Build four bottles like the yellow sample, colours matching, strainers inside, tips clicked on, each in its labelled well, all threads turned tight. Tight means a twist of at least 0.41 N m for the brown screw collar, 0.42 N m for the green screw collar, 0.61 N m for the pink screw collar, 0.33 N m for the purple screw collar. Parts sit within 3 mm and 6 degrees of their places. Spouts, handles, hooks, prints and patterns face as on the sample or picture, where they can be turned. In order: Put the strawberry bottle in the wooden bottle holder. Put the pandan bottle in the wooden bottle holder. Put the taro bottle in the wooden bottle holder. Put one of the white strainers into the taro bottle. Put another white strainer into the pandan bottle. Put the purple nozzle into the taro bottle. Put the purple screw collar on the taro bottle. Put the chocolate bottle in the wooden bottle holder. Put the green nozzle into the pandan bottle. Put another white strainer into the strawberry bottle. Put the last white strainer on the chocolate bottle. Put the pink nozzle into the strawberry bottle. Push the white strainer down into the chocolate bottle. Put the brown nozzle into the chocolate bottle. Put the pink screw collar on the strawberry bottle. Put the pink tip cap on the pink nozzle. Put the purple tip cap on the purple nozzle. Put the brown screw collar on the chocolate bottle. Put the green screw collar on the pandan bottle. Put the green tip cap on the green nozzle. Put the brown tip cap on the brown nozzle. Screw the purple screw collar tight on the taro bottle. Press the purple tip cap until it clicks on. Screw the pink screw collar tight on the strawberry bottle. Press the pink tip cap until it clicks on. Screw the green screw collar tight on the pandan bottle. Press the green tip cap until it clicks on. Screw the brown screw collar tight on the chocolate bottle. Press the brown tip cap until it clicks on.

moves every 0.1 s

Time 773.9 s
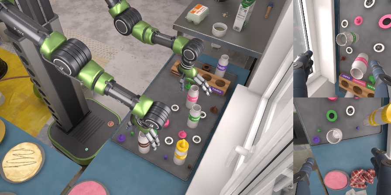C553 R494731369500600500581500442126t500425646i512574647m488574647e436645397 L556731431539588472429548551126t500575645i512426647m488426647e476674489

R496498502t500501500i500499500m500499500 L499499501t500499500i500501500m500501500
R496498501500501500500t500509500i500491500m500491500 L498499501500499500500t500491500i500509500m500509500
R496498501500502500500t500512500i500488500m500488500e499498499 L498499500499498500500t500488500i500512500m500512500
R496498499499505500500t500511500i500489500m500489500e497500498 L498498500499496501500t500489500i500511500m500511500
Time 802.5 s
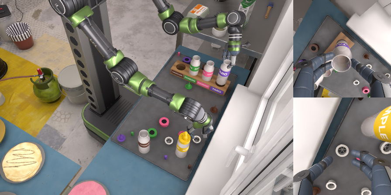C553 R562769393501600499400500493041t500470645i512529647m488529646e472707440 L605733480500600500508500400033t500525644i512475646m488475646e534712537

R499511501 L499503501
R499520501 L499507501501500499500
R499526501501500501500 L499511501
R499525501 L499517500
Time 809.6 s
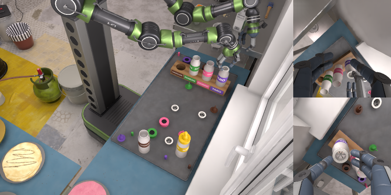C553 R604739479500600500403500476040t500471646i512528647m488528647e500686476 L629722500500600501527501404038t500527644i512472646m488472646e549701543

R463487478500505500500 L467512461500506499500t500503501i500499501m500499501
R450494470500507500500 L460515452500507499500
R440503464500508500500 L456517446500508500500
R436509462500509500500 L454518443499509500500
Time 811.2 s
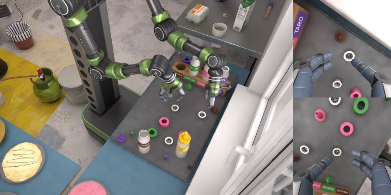C553 R527751432501600500401501514042t500470645i512529647m488529646e439729467 L578763436500600500493500400042t500530645i512471647m488471647e523710520

R436515462500509501500 L479524475
R436515462499509500500 L485516484499503500500
R436515462499509500500 L492508492
R436514462499509500500
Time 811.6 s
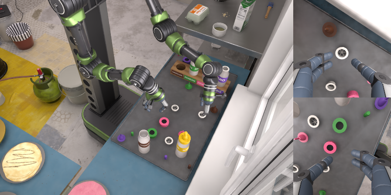C553 R506756419501600500403501524042t500470645i512529647m488529646e426732471 L574768430500600500490500400042t500530645i512471647m488471647e522708516

R436514463500509501500
R436515463500509501500
R436515462500510501500
R437515462499509501500
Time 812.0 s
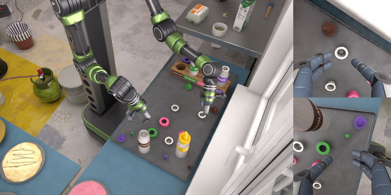C553 R486761407501600501406500534042t500470645i512529647m488529646e418732477 L574769430500600499490499400042t500530645i512471647m488471647e522708516

R439518464499509501500 L499499501
R444520468499508501500
R456520475499506500500
R470516483499505500500
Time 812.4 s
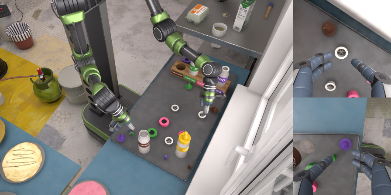C553 R470766397501600500409500541042t500470645i512529647m488529646e417732480 L574768430500600499490499400042t500530645i512471647m488471647e522708516

R483511491
R492505496
hold
hold
hold
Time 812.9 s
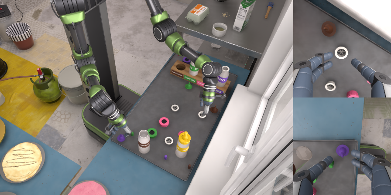C553 R466769395500600500410501544042t500470645i512529647m488529646e417732481 L574768430500600499490499400042t500530645i512471647m488471647e522708516

hold
hold
L500499501
R501499502 L501499502
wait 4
L499502501
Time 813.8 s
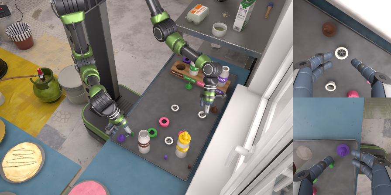C553 R466769395500600500410501544042t500470645i512529647m488529646e417732481 L574768430500600499490499400042t500530645i512471647m488471647e522708516

L499506501
L499513502
L499519502
L499522502501500500500
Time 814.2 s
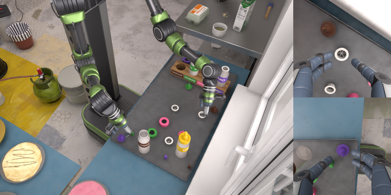C553 R466769395500600500410501544042t500470645i512529647m488529646e417732481 L574772430500600500490500401042t500530645i512471647m488471647e522708516

L499523502
L499518502
L499512502
hold
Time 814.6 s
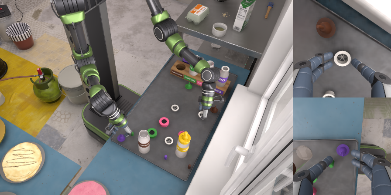C553 R466769395500600500410501544042t500470645i512529647m488529646e417732481 L574779431500600501490501400042t500530645i512471647m488471647e523707515

Lt500496500i500505500m500505500
L500500501500501499500t500488500i500513500m500512500
Lm500512500
Lt500495500i500504500m500504500
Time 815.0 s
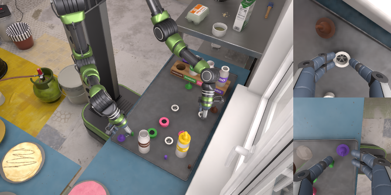C553 R466769395500600500410501544042t500470645i512529647m488529646e417732481 L574779431500600500490501401031t500524646i512477647m488477647e523707515

Lt500497498i500502498m500502498
R500500501 Lt500493498i500507498m500506498
L499501502500501501500t500492498m500507498
Lt500492498i500508498m500508498
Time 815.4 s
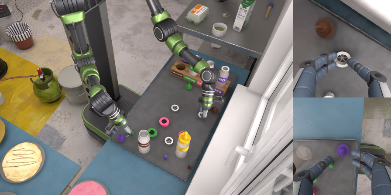C553 R466769395500600500410501544042t500470645i512529647m488529646e417732481 L574779430501600500489500401022t500520645i512481647m488480646e523707515

Lt500491497i500508498
Lt500490497i500509498m500509498
R500499501 Lt500489496i500509497
Lt500488496i500510497m500510497
L499500501500501500500
L499498501t500487495i500511496m500511496
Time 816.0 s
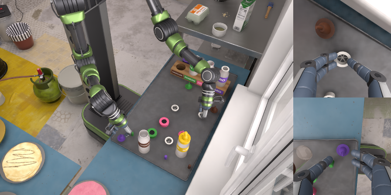C553 R466769395500600500410501544042t500470645i512529647m488529646e417732481 L574779431500600500488500401022t500520645i512481647m488481647e523706515

L499494502
L499486505500499500500t500485495i500513496m500513496
L499476510t500484494
L498467521500497500500
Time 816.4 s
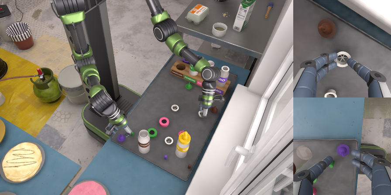C553 R466769395500600500410500544042t500470645i512529647m488529646e417732481 L574777431500600500488500401022t500520645i512481647m488481647e522708516

L497462534500495500500t500482493i500514495m500514495
L496459547500493500500
L495458557500492500500t500481492i500515494m500515494
L495458563500491500500
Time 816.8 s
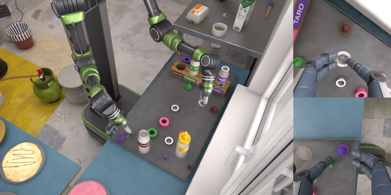C553 R466769395500600500410501544042t500470645i512529647m488529646e417732481 L573763444500600500495500400021t500519645i512481647m488482647e517717527

L494458565500490500500t500480491i500517493m500516493
L495458566500490500500
L495458566501490500500t500478490i500518493m500518493
L495459566501490501500
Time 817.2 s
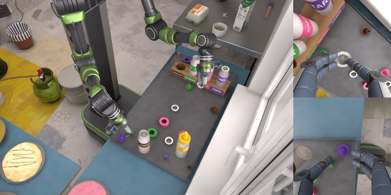C553 R466769395500600500410501544042t500470645i512529647m488529646e417732481 L571750464501600499505499400021t500519645i512482647m488482647e511724539

L495459565501490501500
L495461565501491501500
L495465565501491500500
L495475562501491500500
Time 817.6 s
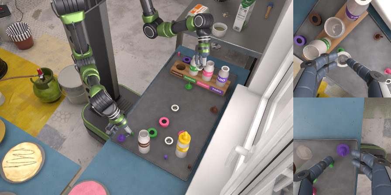C553 R466769395500600500410501544042t500470645i512529647m488529646e417732481 L570739482501600499515499401020t500519645i512482647m488482647e508727547

L495486556501492500500
L496496543501493501500
L497502530
L499503517
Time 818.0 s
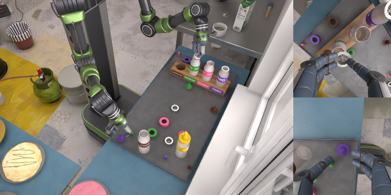C553 R466769395500600500410501544042t500470645i512529647m488529646e417732481 L569734500500600500524500403020t500519645i512482647m488482647e504729553

hold
hold
hold
hold
R499502501 L499501501
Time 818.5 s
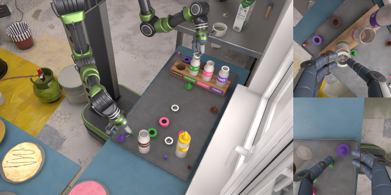C553 R466769395500600500410501544042t500470645i512529647m488529646e417732481 L569735502500600500524500403020t500519645i512482647m488482647e503729554

R499507501 L499503501
R498514501 L499507501500500501500
R498521501501500500500 L499510501
R498524502 L499512501499500501500
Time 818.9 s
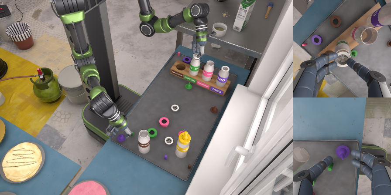C553 R466774395500600500410500544042t500470645i512529647m488529646e417732481 L568737502499600500524501403020t500519645i512482647m488482647e503729555

R498525501 L499512501
R498519501 L500510501
R499513501 L500508501t500479491m500517493
Lt500486494i500512495m500512495
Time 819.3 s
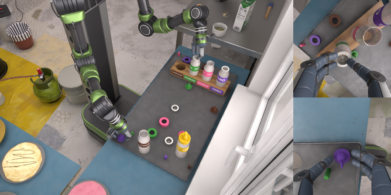C553 R466780395500600501410500544042t500470645i512529647m488529646e416732482 L569741502499600500524500403020t500519645i512482647m488482647e501730556

Rt500504500i500496500m500496500 Lt500499499i500501499m500500499
Rt500512500i500488500m500489500 L499500500500500500500t500508501i500493500m500493500
Rm500489500 Lt500509501i500491500m500491500
Rt500508500i500492500m500492500 Lt500510501i500490500m500491500
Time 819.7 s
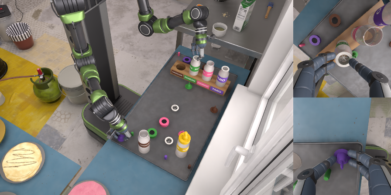C553 R466780395500600501410500544025t500479645i512521647m488521646e416732482 L569741502499600500524500403030t500524645i512477646m488477647e501730556

Rt500505499i500496499m500496499 Li500495500m500496500
Rt500512495i500490496m500490496 Lt500504500i500499500
Rt500520491i500484494m500484494
Rt500521490i500483493
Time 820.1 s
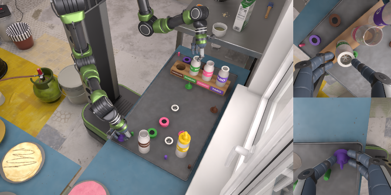C553 R466780396500600501410500544023t500480645i512520647m488520647e416732482 L568741502499600500524500403040t500530645i512473646m488473646e501730556

hold
hold
Rm500483493 Lt500500501
hold
L499500501t500499500
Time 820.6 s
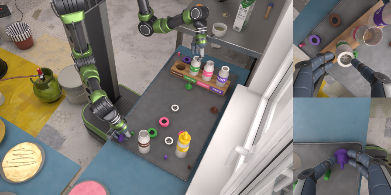C553 R466780395500600501410500544023t500480645i512520647m488521647e416732482 L568741502499600500524500403039t500529646i512473646m488473646e501730556

Lt500499500
hold
Lt500499500
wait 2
R499500500500501500500
hold
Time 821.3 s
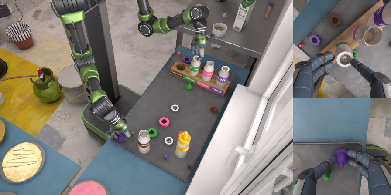C553 R466780395500600501410500544023t500480645i512520647m488521647e416732482 L568741502499600500524500403038t500528645i512473646m488473646e501730556

hold
R499500501500501500500
hold
R500499501
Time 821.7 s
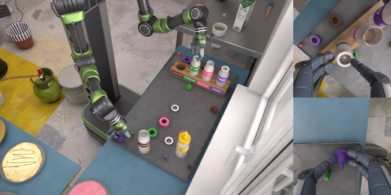C553 R466780395500600501411500545023t500480645i512520647m488521647e416732482 L568741502499600500524500403038t500528645i512473646m488473646e501730556

R500497501 L499497501
R500493501 L499494502t500505500i500496500m500496500
R502485502 L498488507500496500500t500515500i500488500m500488500
R506477504 L497485513500492500500t500512500
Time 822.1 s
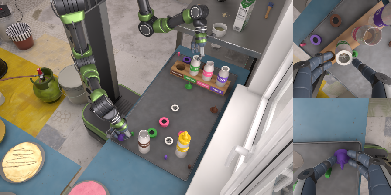C553 R466779396500600501411500545023t500480645i512520647m488521647e416732482 L568740503499600500525500403045t500532646i512470647m488470647e501730556

R516470510499498500500 L495485524500486500500
R527466517500496500500 L494489533500481500500
R540468526500494500500 L493496539500477499500
R550472532500492500500 L492506542501475499500
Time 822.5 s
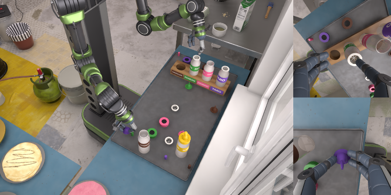C553 R473769400500600500409500542023t500480645i512520647m488521647e416732481 L567736511499600499542500409061t500540645i512462646m488462646e497731559

R557477537500491500500 L492520543501474499500
R561480539500491500500 L492534543501475500500
R562481539500491500500 L492548540500476500500
R562482539501491499500 L493557537500478499500
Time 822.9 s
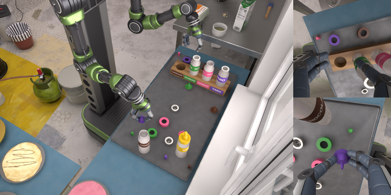C553 R492762412499600500406499533023t500480645i512520647m488521647e419732476 L565745525499600499566500425062t500540645i512462646m488461646e484732565

R562482539501490499500 L493562532501481499500
R562483540501490499500 L494560527501484499500
R563483540500490499500 L495549520501489499500
R563483540500491499500 L497536514500492499500
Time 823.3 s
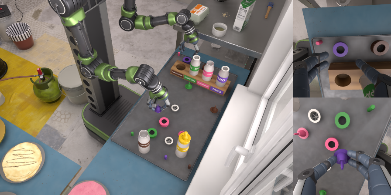C553 R515756426500600500402500521023t500480645i512520647m488521647e427731471 L563765535500600500580500440062t500540645i512461646m488461646e470731570

R563482540500491499500 L498520508
R562482539501491500500
R562482539501490500500
R562482539501490499500
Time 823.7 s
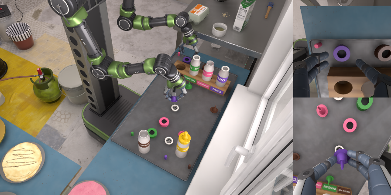C553 R533751436499600500401499512023t500480645i512520647m488521647e442729467 L563769536500600500581500442062t500540645i512461646m488461646e467730571

R562482540500490499500 L499500500
R562482540500491499500
R562482540500491499500
R562482539500491499500
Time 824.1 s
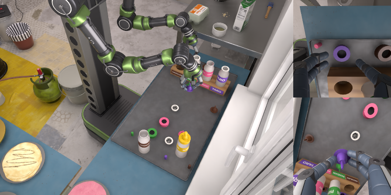C553 R554746449499600500400499502023t500480645i512520647m488521647e458723467 L563769536500600500581499442062t500540645i512461646m488461646e467730571

R562482539500491499500
R562482539500491499500
R561482539500490499500
R561482539500490499500
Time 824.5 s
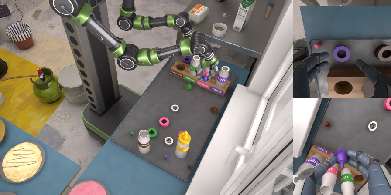C553 R577740463499600500401499490023t500480645i512520647m488521647e476713469 L563769536500600500581500442062t500540645i512461646m488461646e467730571

R561482539501490499500
R561484539501491499500
R557488535500492499500
R550493532500493499500
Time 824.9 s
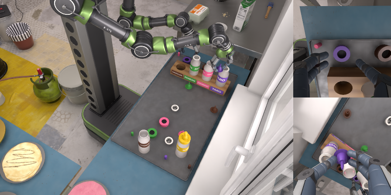C553 R596736475499600500402499480023t500480645i512520647m488521647e492697473 L563769536500600500581500442062t500540645i512461646m488461646e467730571

R537497524500494499500
R524500516
R512501508
hold
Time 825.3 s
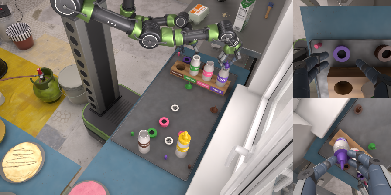C553 R605736481499600500403499476023t500480645i512520647m488521647e501684476 L563769536500600500581499442062t500540645i512461646m488461646e467730571

hold
hold
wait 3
R498499499
R497499498 L498498499
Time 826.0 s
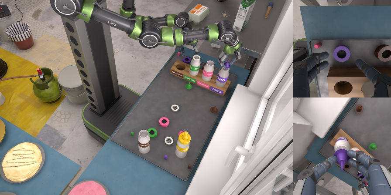C553 R605736481500600500403500476023t500480645i512520647m488521647e501683476 L563769536500600500581499442062t500540645i512461646m488461646e467730571

hold
hold
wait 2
R498501500 L499503500
R498503500 L499508500
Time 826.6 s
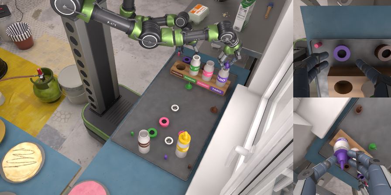C553 R605736480500600500403500476023t500480645i512520647m488521647e501684476 L563769536500600500581499442062t500540645i512461646m488461646e467730571

R499507500 L499516500
R499510500 L499523500501500501500
R499510500 L499526500
R498508500t500520491i500483493 L499525500
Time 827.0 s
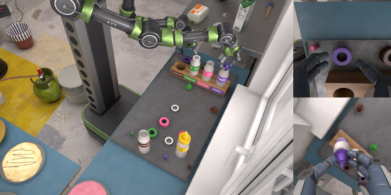C553 R605739480500600500403500476023t500480645i512520647m488521647e501684476 L563775536499600500581501442062t500540645i512461646m488461646e466730571

Rt500514494i500488495m500488495 L499519500
Rt500502499i500499499m500498499 L499513500t500496500i500504500m500504500
Rt500493501i500506500m500505500 L498507500t500490500i500505500m500505500
Rt500492501i500507500m500507500 Lt500495500
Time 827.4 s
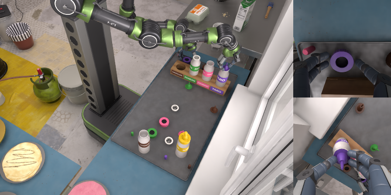C553 R605740480500600500403500476024t500480645i512521646m488521646e501684476 L563781536499600501581501442056t500537646i512464646m488464646e466730571

R499497500t500490501i500507500 Lt500495500i500505500m500505500
R498493499t500495500m500504500 Lt500496500i500505500m500505500
R497485496t500491500i500509500m500508500 L499499500500501500500i500505500m500505500
R494478491500501500500 Lt500496499i500503500m500503500
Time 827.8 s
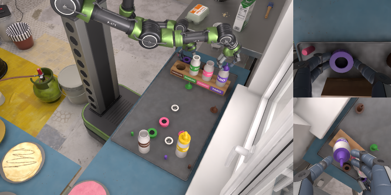C553 R605739480500600500403500476039t500471645i512527646m488527646e501684476 L563781536499600501581501442047t500532646i512468647m488468647e466730571

R488473481i500506500 Lt500488496i500509498m500509498
R483472470500502500500t500498500m500503500 Lt500480493i500514496m500515496
R475477456500503500500 Lt500481494
R470484446500504500500 Lt500483496i500515497
